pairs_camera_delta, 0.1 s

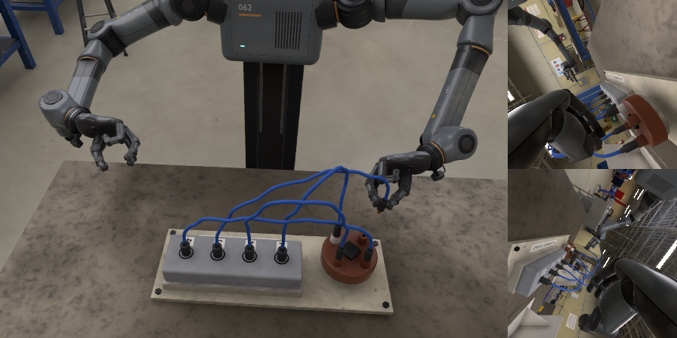R -303 -17 906, 33 77 -54, 94 -29 15, 38, tips 17 20 124, 26 74 125, 6 74 125, -13 40 67. L 279 70 888, -42 80 -43, 90 32 -29, 9, tips 16 -33 123, 25 -58 125, 6 -58 124, -14 -43 56. Base. Camera 856, 0 -71 -71

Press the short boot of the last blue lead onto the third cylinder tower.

R: position x=+0 y=+1 z=+0 grip=+1 thumb thumb_x=+0 thumb_y=+0 thumb_z=+0 index index_x=+0 index_y=+1 index_z=+0 middle middle_x=+0 middle_y=+0 middle_z=+0 ring ring_x=+0 ring_y=-1 ring_z=+0 | L: position x=-18 y=+18 z=-14 rotation rx=-3.6 ry=-2.4 rz=-0.3 grip=-9 thumb thumb_x=+6 thumb_y=-36 thumb_z=-18 index index_x=-2 index_y=+21 index_z=-9 middle middle_x=+0 middle_y=+18 middle_z=-10 ring ring_x=+0 ring_y=+0 ring_z=+0 | base forward=+0 left=+0 turn_left=+0.0
